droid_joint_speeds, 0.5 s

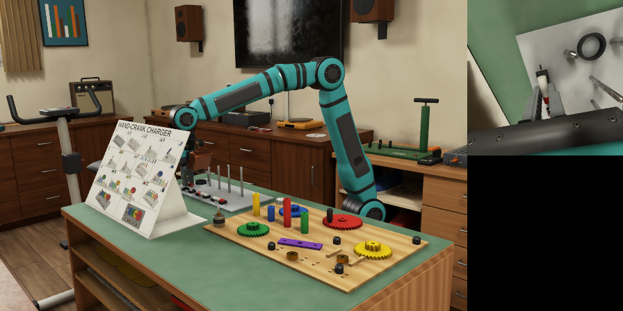R joints 17 13 94 0 73 -110, 750 -215 42, 0 0 -100, -100 -5 0, 13. Camera 1467 1044 446, -58 -79 -22, -80 60 -4

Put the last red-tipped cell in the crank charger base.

[0.00, 0.00, 0.01, 0.00, -0.01, 0.00, 1.00]
